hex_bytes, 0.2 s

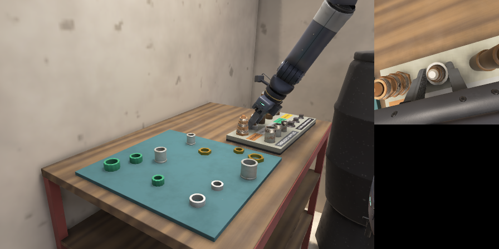R 234 308 909, -39 87 32, 63 0 78, 38. Base. Camera 1168, 0 32 95, 100 0 0

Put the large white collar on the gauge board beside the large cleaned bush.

8067F8804800800800900800800800
